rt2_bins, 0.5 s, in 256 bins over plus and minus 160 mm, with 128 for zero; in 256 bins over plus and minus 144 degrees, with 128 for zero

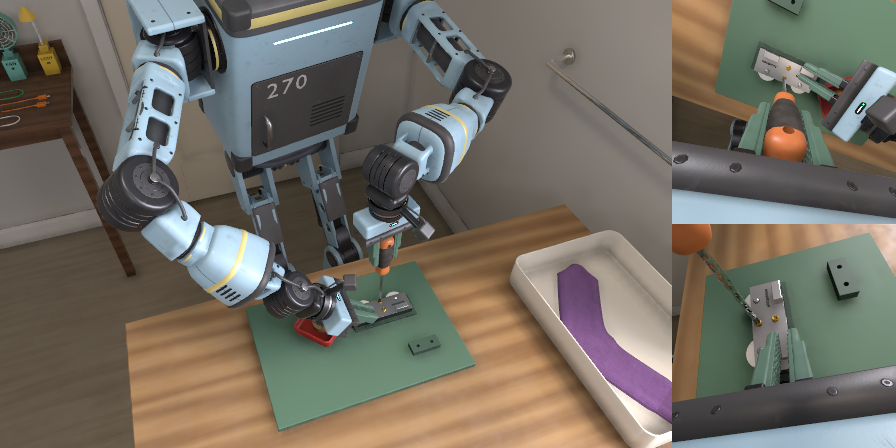R 490 -88 46, 15 75 -65, 98 -20 0, 10. L 469 -47 185, -1 1 -100, -3 -100 -1, 31. Base. Camera 993 -451 942, -61 35 -72, 51 86 -1

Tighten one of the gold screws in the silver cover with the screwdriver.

0 128 128 128 128 128 128 255 129 129 128 127 128 72 255 128 128 128
